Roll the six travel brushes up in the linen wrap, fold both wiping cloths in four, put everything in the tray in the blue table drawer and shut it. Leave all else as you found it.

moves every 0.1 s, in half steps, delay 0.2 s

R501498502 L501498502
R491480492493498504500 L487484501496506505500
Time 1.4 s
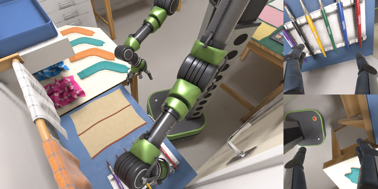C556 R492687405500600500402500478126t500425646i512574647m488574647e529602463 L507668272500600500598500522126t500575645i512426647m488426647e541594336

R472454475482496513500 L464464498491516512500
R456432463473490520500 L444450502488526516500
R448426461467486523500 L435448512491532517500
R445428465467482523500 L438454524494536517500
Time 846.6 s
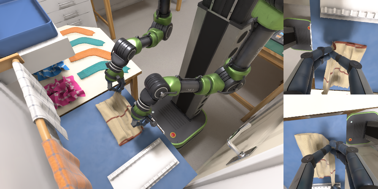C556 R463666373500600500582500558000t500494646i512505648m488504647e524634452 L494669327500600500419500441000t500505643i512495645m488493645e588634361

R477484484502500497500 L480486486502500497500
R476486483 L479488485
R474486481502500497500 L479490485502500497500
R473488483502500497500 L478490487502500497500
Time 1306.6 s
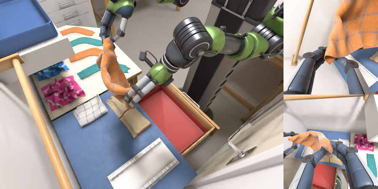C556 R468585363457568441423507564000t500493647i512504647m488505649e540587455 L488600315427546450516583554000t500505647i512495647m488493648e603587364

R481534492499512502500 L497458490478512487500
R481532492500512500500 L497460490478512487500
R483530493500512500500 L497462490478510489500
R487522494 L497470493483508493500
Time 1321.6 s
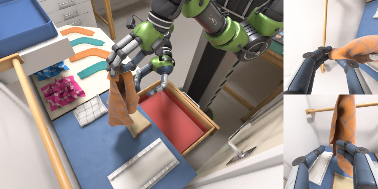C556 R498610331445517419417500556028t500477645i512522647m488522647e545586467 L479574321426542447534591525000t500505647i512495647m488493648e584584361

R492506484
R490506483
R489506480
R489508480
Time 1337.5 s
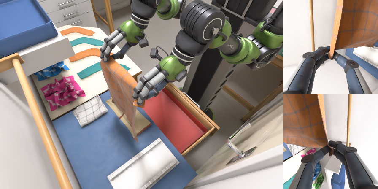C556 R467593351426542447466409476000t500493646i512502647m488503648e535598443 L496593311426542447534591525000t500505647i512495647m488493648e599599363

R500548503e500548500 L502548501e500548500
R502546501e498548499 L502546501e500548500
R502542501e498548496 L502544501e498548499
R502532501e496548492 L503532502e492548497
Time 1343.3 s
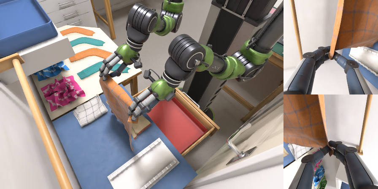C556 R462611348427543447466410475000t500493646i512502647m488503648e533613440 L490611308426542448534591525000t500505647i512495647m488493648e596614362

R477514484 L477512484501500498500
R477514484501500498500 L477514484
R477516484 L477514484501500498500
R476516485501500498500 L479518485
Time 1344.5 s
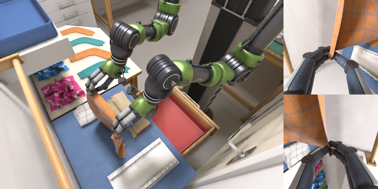C556 R448621338428546448463411473000t500493646i512502647m488503648e525610431 L476621298428546449538589527000t500505647i512495647m488493648e583611356

R494504498
hold
hold
hold
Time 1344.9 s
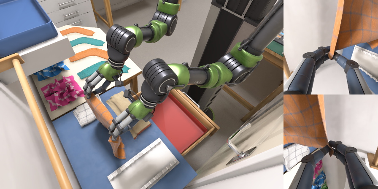C556 R446623337428547449462412472000t500493646i512502647m488503648e524609429 L475623297428547449538588527000t500505647i512495647m488493648e582611355

hold
hold
hold
hold
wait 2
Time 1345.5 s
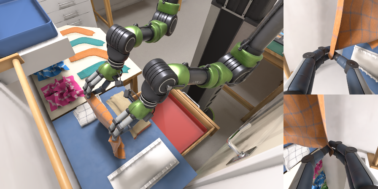C556 R446623337428547449462412472000t500493646i512502647m488503648e524609429 L475623297428547449538588527000t500505647i512495647m488493648e582611355

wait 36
R498500499 L498500499
R495502497 L493500495
R489504492 L487502491
R484506488 L484504488501500498500
R479506485501500498500 L478506487
R477506484 L476508485
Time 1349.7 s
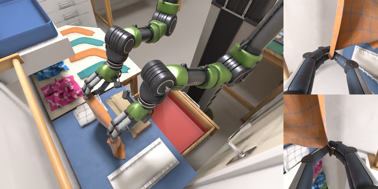C556 R445623336428547449462412472000t500493646i512502647m488503648e523609429 L473623296428547449538588527000t500505647i512495647m488493648e581611354

R477506484 L476508485
R476508485 L477506484
R478508487 L479508485501500498500
R476508485501500498500 L479508485
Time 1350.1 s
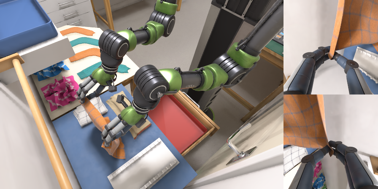C556 R441625332428548449461412472000t500493646i512502647m488503648e520607425 L469625293428548449539588528000t500505647i512495647m488493648e577609352

R479512485 L479510485
R479512485 L477512484
R479514485 L479514485
R479514485 L479516485501500498500
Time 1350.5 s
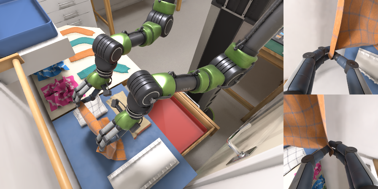C556 R436627329429549449461413471000t500493646i512502647m488503648e517605422 L464627290429548449539588528000t500505647i512495647m488493648e573607350

R480514486 L480514486
R480514486501498498500 L480514486
R480516486 L479514488
R479514488 L479514488
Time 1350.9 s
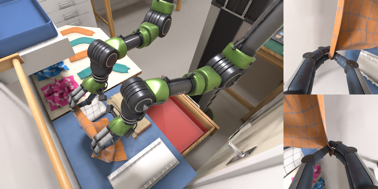C556 R432630326429549449461413471000t500493646i512502647m488503648e515603419 L460630287429549449540587529000t500505647i512495647m488493648e569606348

R481516489 L482516487
R481514489 L482514487501502498500
R485510490 L487510491
R492508494501500498500 L490506493
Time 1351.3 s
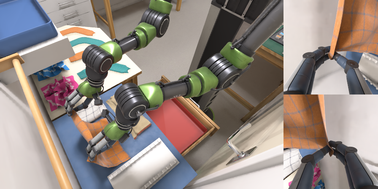C556 R428633323430549449460413471000t500494646i512502647m488503648e512601416 L456633284429549449540587529000t500505647i512495647m488493648e566604346

R497502498
hold
hold
hold
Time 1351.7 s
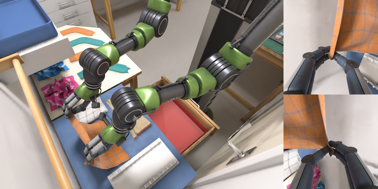C556 R426635322430550449460414470000t500494646i512502647m488503648e510599414 L454634282429550450541587529000t500505647i512495647m488493648e563602344

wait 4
R502498501
R500500500 L500500503
R498502499 L497504500
R493508495 L493508495
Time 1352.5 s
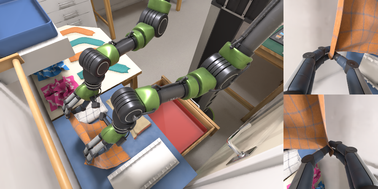C556 R426635322430550449460414470000t500494646i512502647m488503648e510599414 L454635283429550450541587529000t500505647i512495647m488493648e563602344

R487516494 L489514492
R484520491 L484520488
R482524487 L482524487
R480524486501500498500 L480526486501500498500
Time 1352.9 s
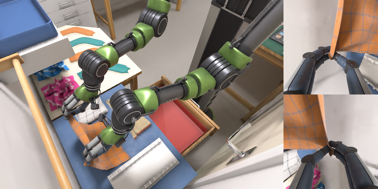C556 R425636321430550449460414470000t500494646i512502647m488503648e509599413 L453636282429550450541586529000t500505647i512495647m488493648e562601344

R480526486 L480526486
R479526488 L480526486
R483530490501500498500 L484528488501500498500
R486530492 L487530491
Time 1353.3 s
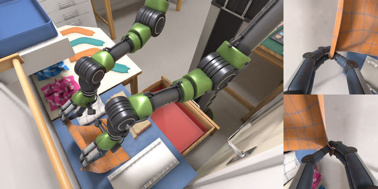C556 R421641318430551450459414470000t500494646i512502647m488503648e506595410 L449641279429551450542586529000t500505647i512495647m488493648e558599341

R492532494502500497500 L492532494502500497500
R497534498503500495500 L497534498502500497500
R502534501503500495500 L503534502503500495500
R509530509503500495500 L510530507503500495500
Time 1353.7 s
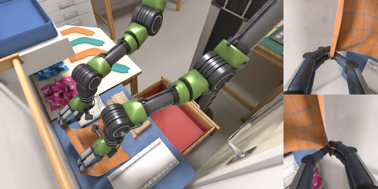C556 R418647316431552450458415469000t500494646i512502647m488503648e503592407 L446647277430552451542585530000t500505647i512495647m488493648e555596339

R518524515503500495500 L518524513505500493500
R527518521505500493500 L526518518505500493500
R531512522505500493500 L530512524505500493500
R533510523505500493500 L532510525503500495500
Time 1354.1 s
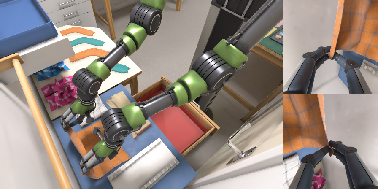C556 R419653317432555452456417467000t500494646i512502647m488503648e502590406 L447653277432555452545583532000t500505647i512495647m488493648e554595339

R531512522503500495500 L531512522503500495500
R528516522503500495500 L529514521503500495500
R527518521503500495500 L529518521503500495500
R528520520503500495500 L528520520503500495500
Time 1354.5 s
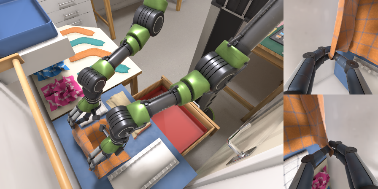C556 R425656321435559453452420465000t500494646i512502647m488503648e506595410 L453656282434559454548580534000t500504647i512495647m488493648e559599341

R528520520503500495500 L528522520503500495500
R528522520503500495500 L526520518503500495500
R526522518503500495500 L526524518503500495500
R526524518503500495500 L526524518503500495500
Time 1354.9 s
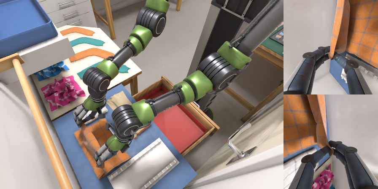C556 R429660324436562455450422463000t500494646i512502647m488503648e508597412 L457660285436562455551578536000t500504647i512495647m488493648e561601343

R525524517503500495500 L525524517503500495500
R525524517503500495500 L525524517503500495500
R523526519503500495500 L525524517503500495500
R523526519503500495500 L525524517503500495500
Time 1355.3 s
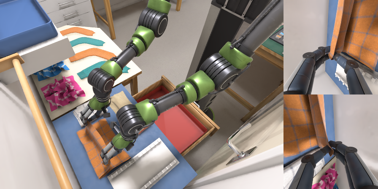C556 R434664327438565456447424462000t500494646i512503647m488503648e510599414 L462664288438565456553576538000t500504647i512495647m488493648e564603345

R523524519503500495500 L525526517502500494500
R523524516503500495500 L525526517502500494500
R523524516 L523524516503500495500
R520522514502500497500 L520520514
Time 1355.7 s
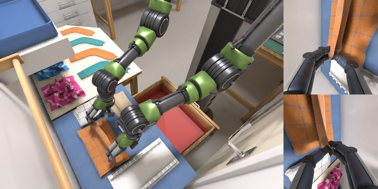C556 R438669331440568458445427460000t500494646i512503647m488503648e512601416 L466669291440568458555573539000t500504647i512495647m488493648e566604346

R515516513502500497500 L515516510502500497500
R509510509 L511512508
R505506506
hold
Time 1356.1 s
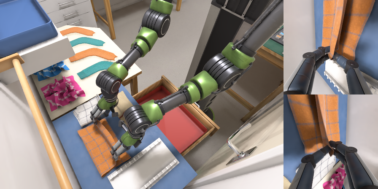C556 R441674333442570459443429459000t500494646i512503647m488503648e513602417 L469674293442570459557571540000t500504647i512495647m488493648e568605347

hold
R502498501
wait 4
L499496502
hold
hold
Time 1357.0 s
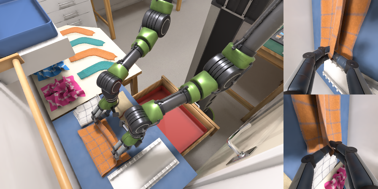C556 R442675333442571459443429458000t500494646i512503647m488503648e513602417 L470675294442571459558571541000t500504647i512495647m488493648e568605347

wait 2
R502496501e498504499 Le498504499
Re500514500 Le500514500
Re500526503 Le502526501
Re502534504 L502496501e502534501
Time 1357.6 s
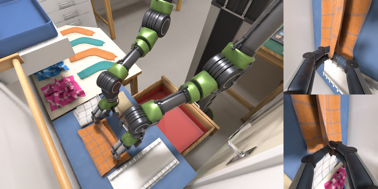C556 R442674333442571459443429459000t500494646i512503647m488503648e513602418 L470674294442571459558571541000t500504647i512495647m488493648e568605347

Re502540504 Le502540501
Re500546503 L502496501e502544501
Re500548503 Le500546500
Re499548502 L502498501e500546500
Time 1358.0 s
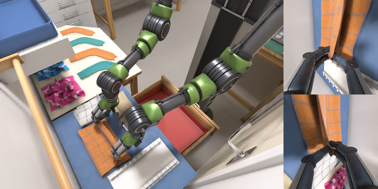C556 R442674333442571459443429458000t500494646i512503647m488503648e514608419 L470674294442571459558571541000t500504647i512495647m488493648e569611348

Re500546500 Le498544499
Re498540499 Le497540498
R502500501e498534499 Le497534498
Re497526498 L502500501e497526498
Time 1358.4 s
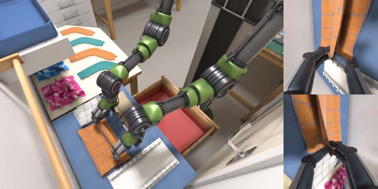C556 R442674333442571459443429458000t500494646i512503647m488503648e515617419 L470674294442571459558571541000t500504647i512495647m488493648e570620348

Le497518498
hold
hold
hold
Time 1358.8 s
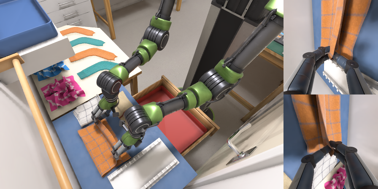C556 R442674333442571459443429458000t500494646i512503647m488503648e515623419 L470674294442571459558571541000t500504647i512495647m488493648e570625348

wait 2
R497496500 L498496499
R494492498499500502500 L495492497499500502500
R487484494498500503500 L489484492498500503500
R485480490497500505500 L484478488497500505500
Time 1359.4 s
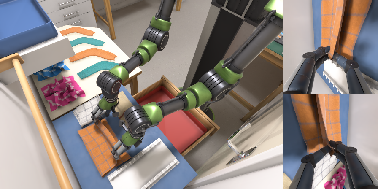C556 R441674333442570459443429459000t500494646i512503647m488503648e514623419 L469674294442570459558571541000t500504647i512495647m488493648e569626348

R480474486497500505500 L480474486497500505500
R479474485497500505500 L480474486497500505500
R478472487495500507500 L480474486495500507500
R478472487495500507500 L479472485495500507500
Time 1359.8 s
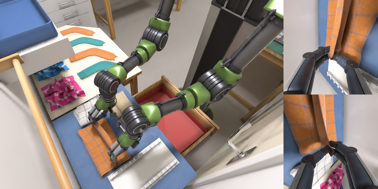C556 R438671331440568458445427460000t500494646i512503647m488503648e513622418 L466670291440568458556573539000t500504647i512495647m488493648e568625347

R479472485494500505500 L479472485495500507500
R479472485494500505500 L477472484495498507500
R477474484495500507500 L477476484495498507500
R475474483497500505500 L477476484497500505500
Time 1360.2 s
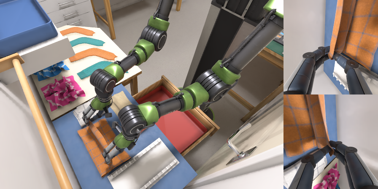C556 R434665328438564455448423463000t500494646i512503647m488503648e511620415 L462665288438564455552577537000t500504647i512495647m488493648e565623345

R475478483497500505500 L475478483497500505500
R475480483497500505500 L475480483497500505500
R474482482495500507500 L474482482495500507500
R471484482497500505500 L474484482
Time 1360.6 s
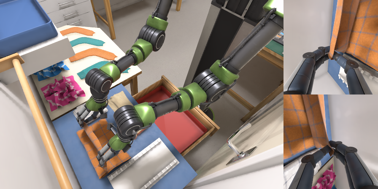C556 R429662325436562454450421464000t500494646i512503647m488503648e509618413 L458662285436562454550579536000t500504647i512495647m488493648e562621344

R471486482497500505500 L472484480497500505500
R471486482497500505500 L471484479497500505500
R472488480497500505500 L472488480497500505500
R471488479497500505500 L471488479495500507500
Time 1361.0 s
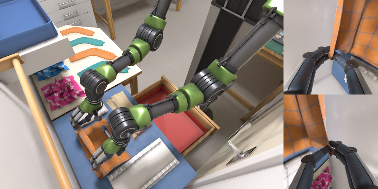C556 R424659321434559453452419466000t500494646i512503647m488503648e506615410 L452659281434559453548581534000t500504647i512495647m488493648e558618341

R471492479497500505500 L472494480
R471498482497500505500 L472498480497500505500
R476510485 L477510484
R483522490 L482522487
